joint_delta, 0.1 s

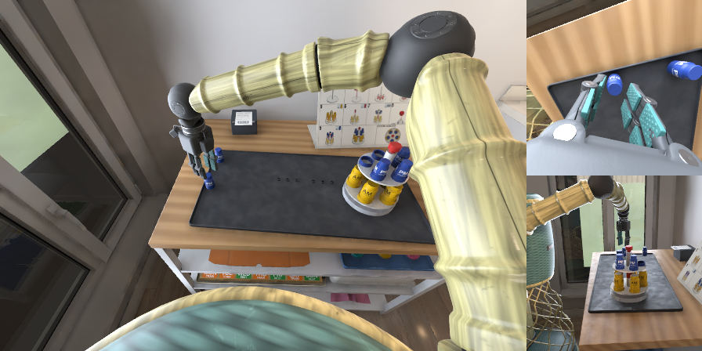R joints 114 -8 74 92 115 71 21, 552 350 899, 1 0 -100, 95 -31 1, 38. Torso joints 521. Camera 128 23 1372, 67 20 -71, 29 -96 0

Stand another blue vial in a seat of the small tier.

R495499495501495494502500
